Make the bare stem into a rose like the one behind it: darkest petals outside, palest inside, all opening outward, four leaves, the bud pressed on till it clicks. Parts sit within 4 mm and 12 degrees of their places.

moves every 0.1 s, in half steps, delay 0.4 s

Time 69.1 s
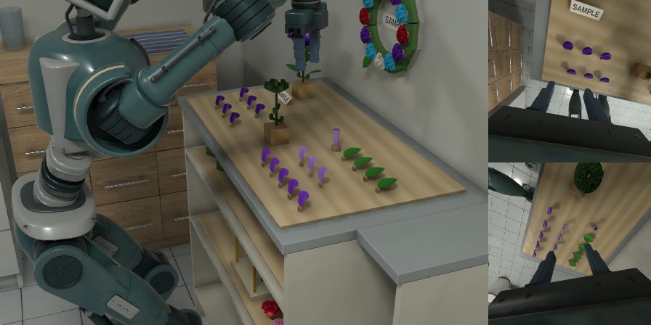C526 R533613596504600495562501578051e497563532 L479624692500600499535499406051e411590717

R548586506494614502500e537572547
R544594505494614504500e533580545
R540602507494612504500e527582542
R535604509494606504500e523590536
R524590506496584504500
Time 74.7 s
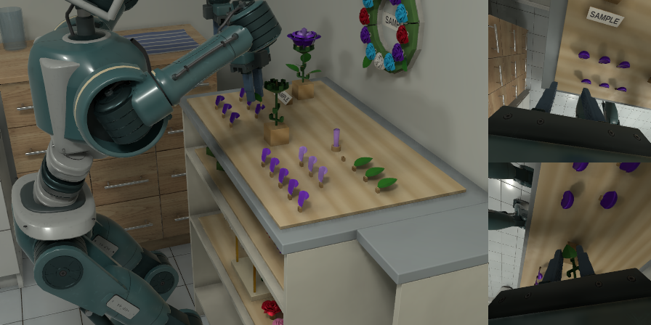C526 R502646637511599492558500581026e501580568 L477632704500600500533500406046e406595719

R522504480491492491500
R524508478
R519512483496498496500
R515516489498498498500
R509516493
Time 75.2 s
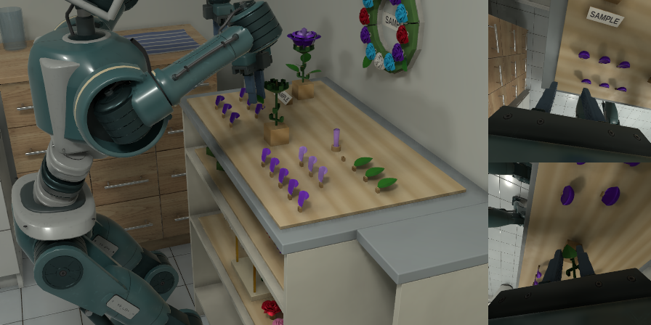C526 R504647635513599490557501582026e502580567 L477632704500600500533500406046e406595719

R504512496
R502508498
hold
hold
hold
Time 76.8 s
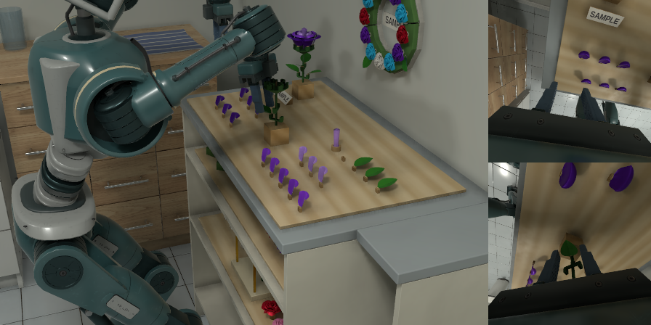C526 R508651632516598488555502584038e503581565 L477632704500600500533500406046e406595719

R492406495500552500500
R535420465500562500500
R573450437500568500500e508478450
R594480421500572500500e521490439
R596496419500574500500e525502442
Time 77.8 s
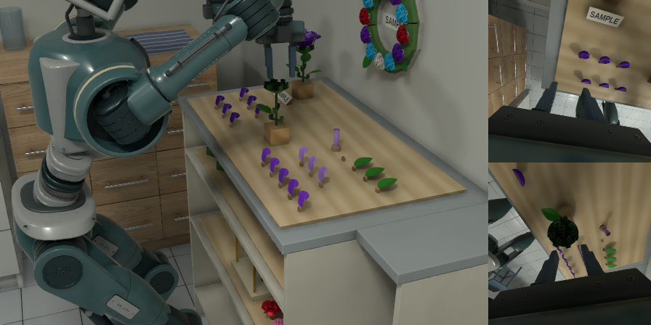C526 R520627619502598480599501513043e500571559 L477631704500600500533500406046e406595719

R590552431500574500500
R583564436500572498500
R577574442498568498500
R566586453498562500500
R553594464500554500500
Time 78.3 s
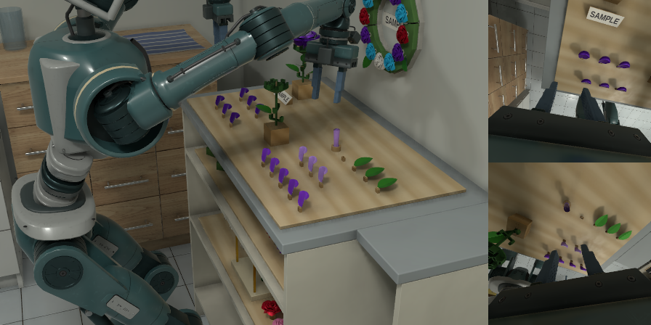C526 R545636600488598483584501445043e506579550 L477632704500600500533500406046e406595719

R532584478500540500500
R515564489500526500500
R504536498500514498500
R502516500
hold
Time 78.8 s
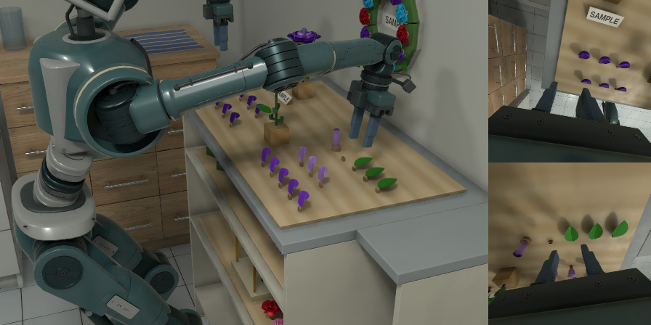C526 R562657587480598491541500409043e512593547 L478632704500600500533500406046e406595719

hold
hold
R498512502
R498524502498500502500
R498524500
R500512500
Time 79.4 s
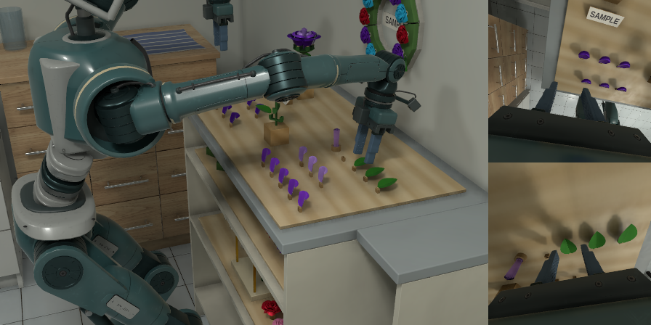C526 R563664586480598493533500406043e514598546 L477632704500600500533500406046e406595719

R500504500
hold
R500500500500500500481
hold
hold
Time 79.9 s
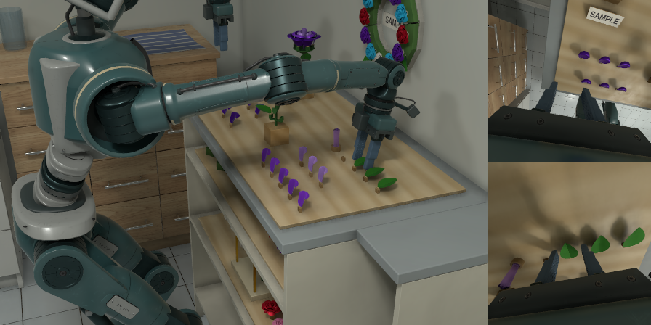C526 R562668586479598492533499406043e514601547 L477632704500600500533500406046e406595719

R500500500
hold
hold
hold
R500496500
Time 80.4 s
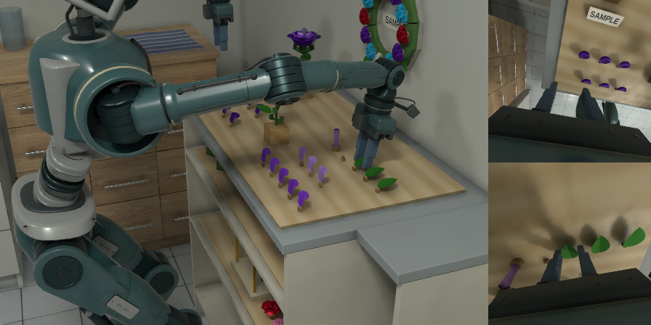C526 R562668586479598492533499406028e514601547 L477632704500600500533500406046e406595719

R500490500
R498482500
R498478500
R500468500
R500456502
R496442506500508498500
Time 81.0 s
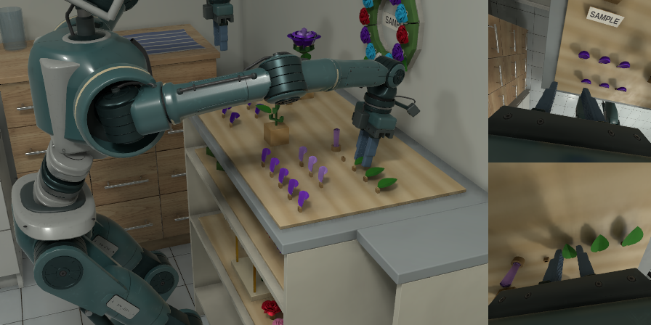C526 R562667586479598492533499406026e514600547 L477632704500600500533500406046e406595719

R487436511502518498500
R466432529502536498500
R446432548500550498500
R429442565500560496500
R420456570500566496500
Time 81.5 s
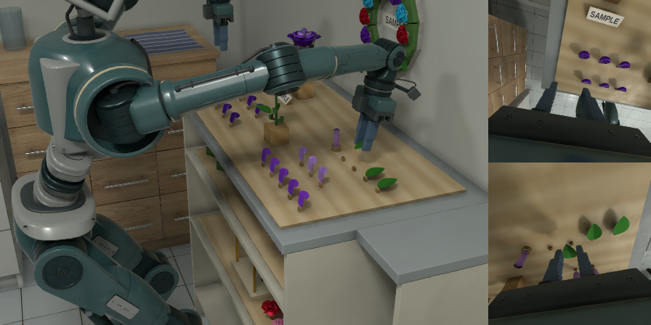C526 R562655587480598493529499404026e513595546 L477632704500600500533500406046e406595719

R416474572500568496500
R416486574498566496500
R423506568498558496500
R433520559500548498500
R453528539500530500500
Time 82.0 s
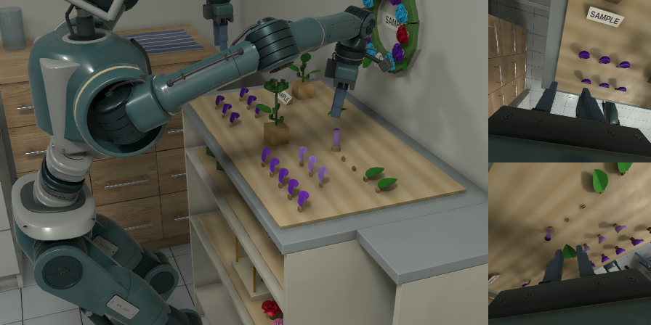C526 R543641604484599504475500403026e508580541 L477632704500600500533500406046e406595719

R470528522500514500500
R485522511
R494512504
hold
R500500500
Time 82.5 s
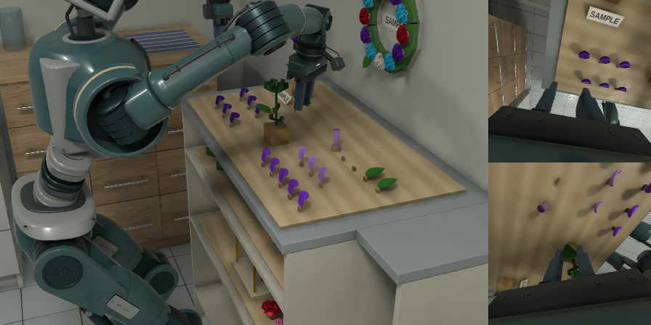C526 R529644616489599508443500418026e505575545 L477632704500600500533500406046e406595719

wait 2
R489502509502500504500
R478506520504500506500
R474510522
R477514518502500502500
R483516511
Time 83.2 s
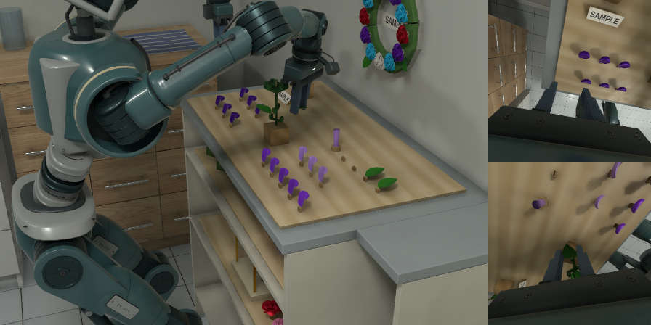C526 R527647617489599508442500418026e505575545 L477632704500600500533500406046e406595719

R491516507
R496512504
R498508502
R500504500
hold
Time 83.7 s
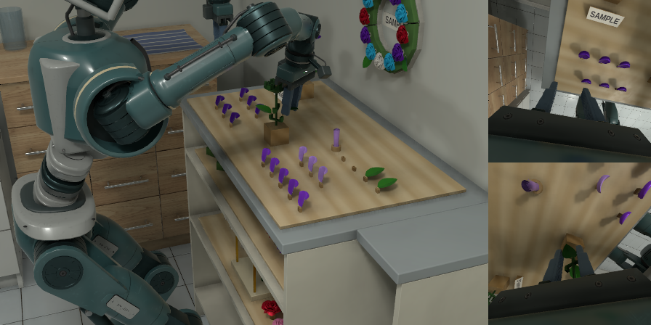C526 R522649622486598510442500418026e505576548 L477632704500600500533500406046e406595719

hold
R500500500500500500512
hold
hold
hold
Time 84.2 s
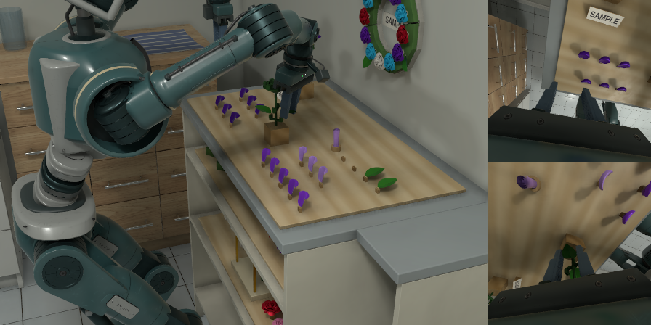C526 R522651622486598510442500418026e506577548 L477632704500600500533500406046e406595719

hold
hold
R511488491
R523474482500498500505
R540462469500490500500
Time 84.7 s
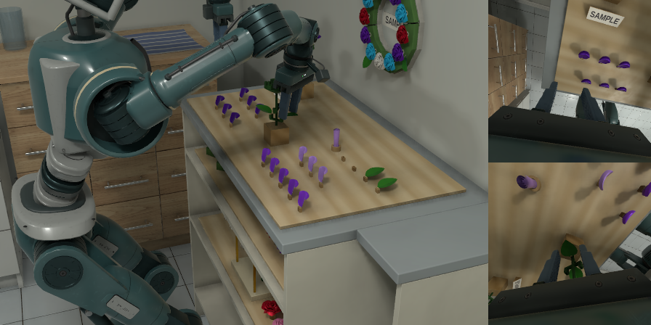C526 R522651622486598510442500418038e506577548 L477632704500600500533500406046e406595719

R554460456500480500500
R573468435500466500500
R587480416500454502500
R591500407500448502500
R588518404500444502500
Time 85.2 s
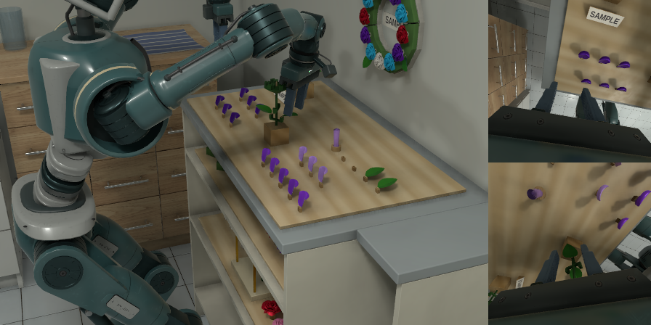C526 R526647618485598509445500417043e506576546 L477632704500600500533500406046e406595719

R584534404500442500500e515538483
R581546406500442500500e515540491
R575560409500446500500e518546499
R567570417500450502500
R551570440500462500500
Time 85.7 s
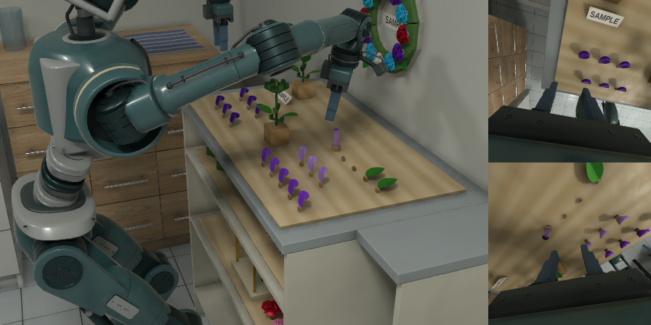C526 R547644597481598503482500402043e510584538 L477632704500600500533500406046e406595719

R531560464500474500500
R515538485498486498500
R506516496498494498500
R500504500
hold
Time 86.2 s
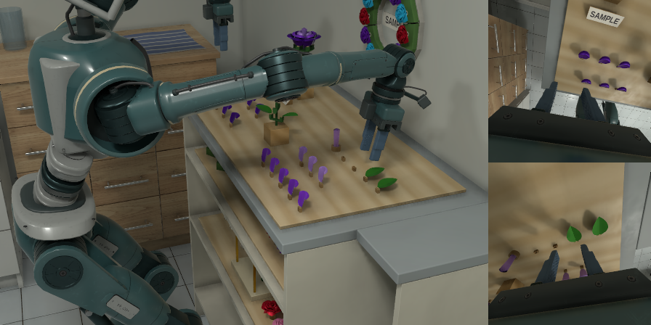C526 R565659575479598495526501403043e514596538 L478632704500600500533500406046e406595719

R500500500
hold
R500502502
R498512502500498502500
R498524502
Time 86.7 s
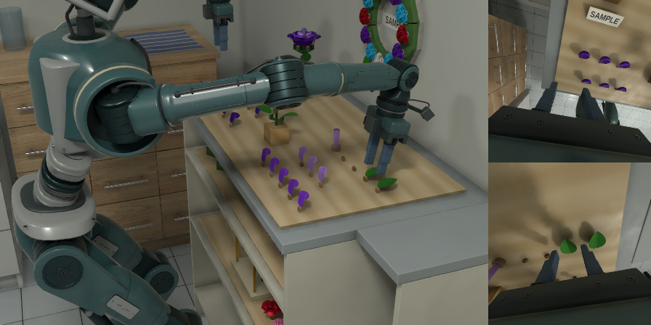C526 R567664573480598493532500405043e514599538 L477632704500600500533500406046e406595719

R498522502
R500512500
hold
hold
R500500500498500500482
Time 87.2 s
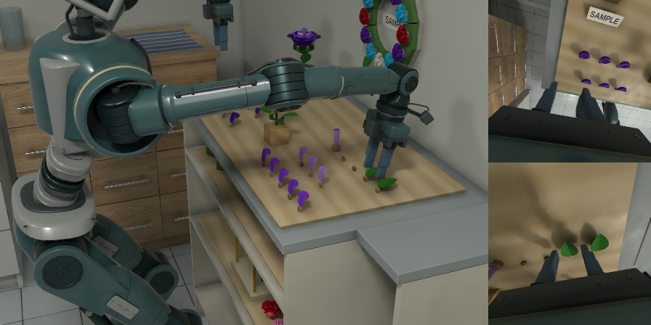C526 R567667573479598493533500406043e515601539 L477632704500600500533500406046e406595719

hold
hold
hold
hold
hold
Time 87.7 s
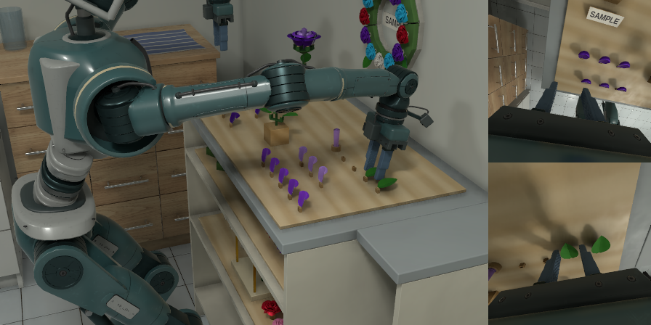C526 R567668573480598492533499406031e515602539 L477632704500600500533500406046e406595719

hold
R500494500
R500490500
R500484500
R500478500
R500462500
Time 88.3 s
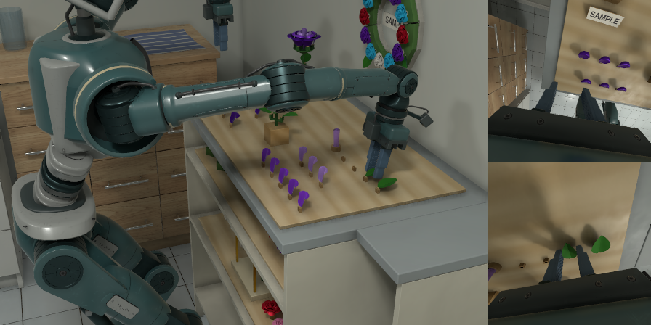C526 R567668573480598492533499406026e515602539 L477632704500600500533500406046e406595719

R498450504
R488436519
R475432538
R459436567
R445444590500498500500
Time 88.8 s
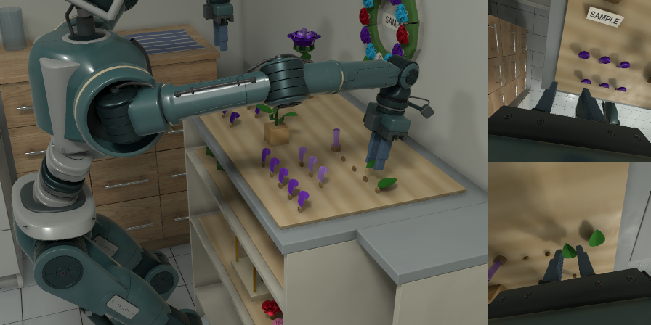C526 R567661573480598492533499406026e514599539 L477632704500600500533500406046e406595719

R436452603500484500500
R434460605502468498500
R434466607502454498500e477472562
R434472605502446498500
R434476605502442496500
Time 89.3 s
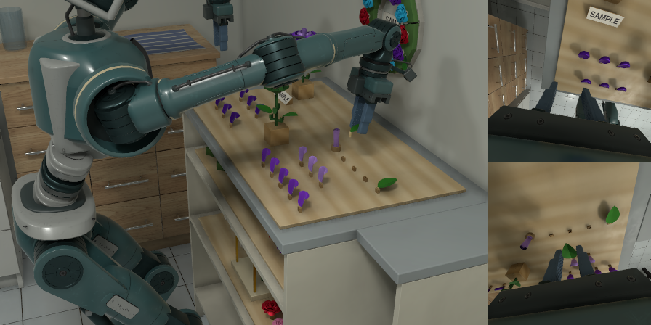C526 R557645589480598491535499406026e512590544 L477632704500600500533500406046e406595719

R432478607504440496500
R432482607504442498500
R430488607504444498500
R428500601504450498500
R433508585504458498500
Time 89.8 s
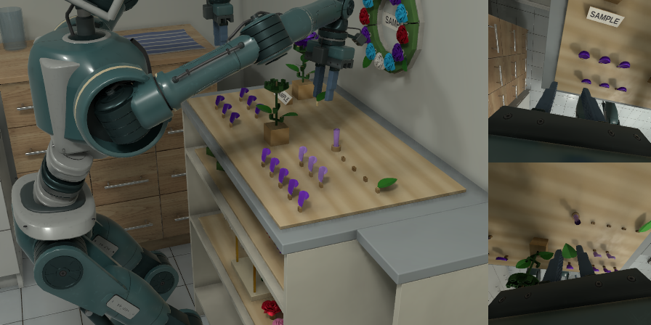C526 R538637620489598486576499435026e505584564 L477632704500600500533500406046e406595719

R450522546502472500500
R471530510502486500500
R491524491502496500500
R497512492
hold
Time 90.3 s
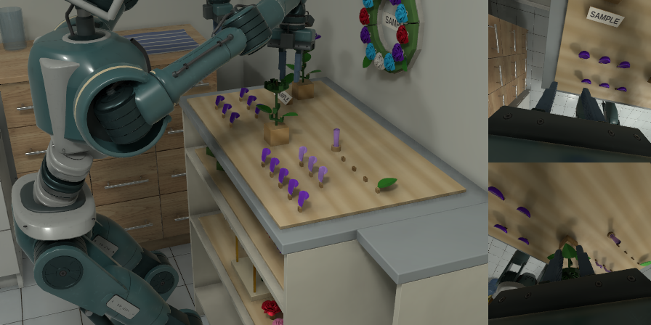C526 R522636642496599485595500470026e497585580 L477632704500600500533500406046e406595719

R500500500
hold
hold
R495502488
R490504475
R490506471e511480467
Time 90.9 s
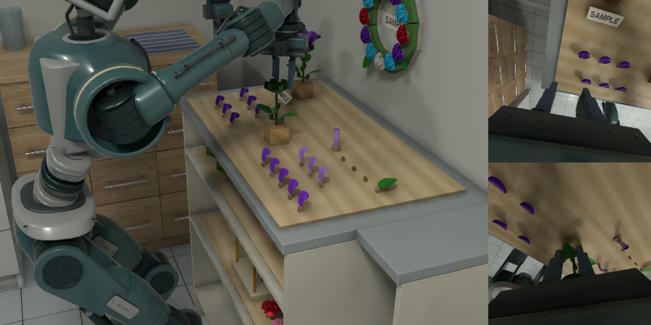C526 R520640642496599486596500473026e498586578 L477632704500600500533500406046e406595719

R492510475
R495514482
R499514488
R498512494
R498508498
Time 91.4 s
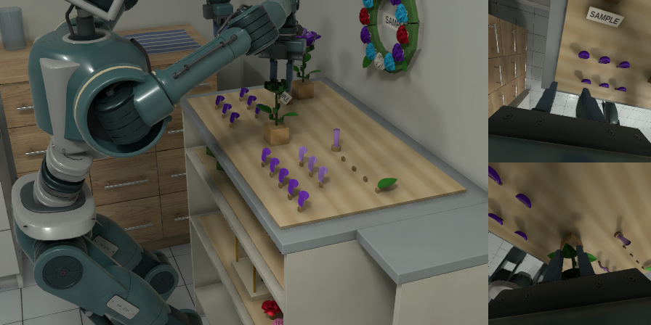C526 R518641637496599486596500473026e500583573 L477632703500600500533500406046e406595719

R500504500
hold
hold
hold
R500500500500500500512
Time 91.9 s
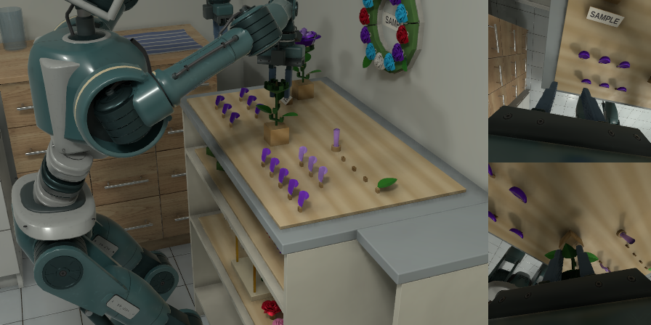C526 R517644635496599486596500473026e502583570 L477632704500600500533500406046e406595719

hold
hold
hold
hold
hold
R503488512
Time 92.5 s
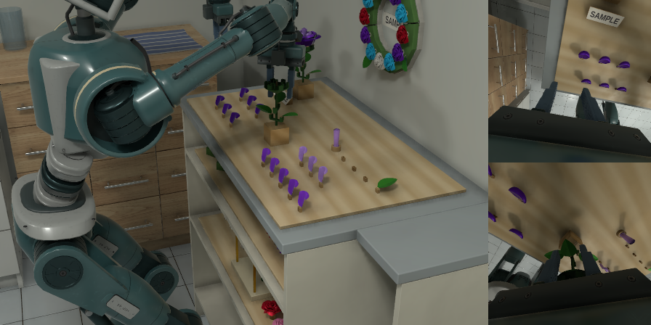C526 R518644635496599486596500473038e502583570 L477632704500600500533500406046e406595719

R508476525
R515462537498506500500
R527454536498510500505
R552452506500516500500
R573460463500522500500
R582478426498528500500
R577498410498530500500
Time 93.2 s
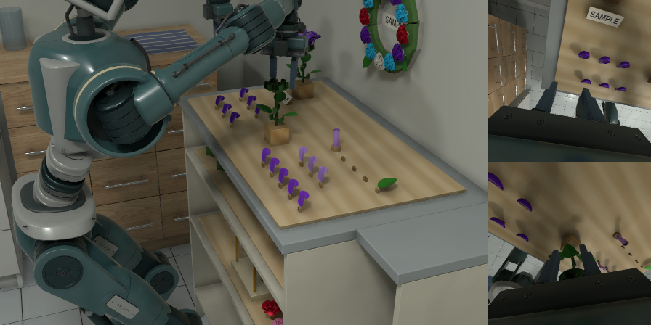C526 R521637641496599485595500469039e497584579 L477632704500600500533500406046e406595719

R570512401498530500500
R564518397498532502500
R558522396498532502500
R558526396498534502500
R556530396498534502500
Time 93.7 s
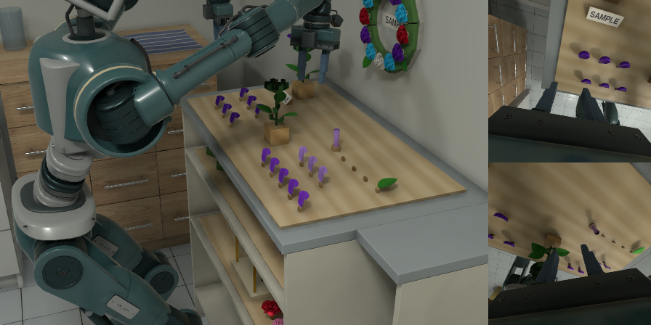C526 R538632626492599486586499450043e501585574 L477632704500600500533500406046e406595719

R554534396498534502500e517512431
R552538396500532502500e513512435
R550540398500532502500
R550546400498530502500
R548552401498530500500
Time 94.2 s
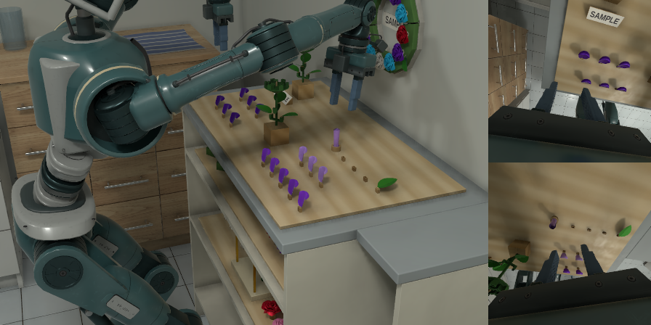C526 R553639599486598487568500426043e509586553 L477632704500600500533500406046e406595719

R545558405500528500500
R541562415500524502500
R529560438500518502500
R517552465498512500500
R507532485
